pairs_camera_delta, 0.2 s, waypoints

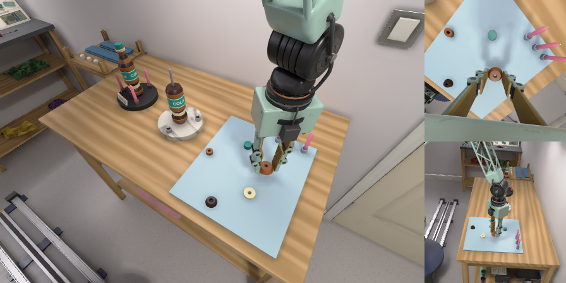R 158 63 588, 3 64 77, 99 -9 4, 44. Camera 567, -3 -64 -76

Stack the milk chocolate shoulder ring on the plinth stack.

position x=-24 y=-33 z=-9 rotation rx=-0.1 ry=+0.0 rz=+0.0 grip=-2
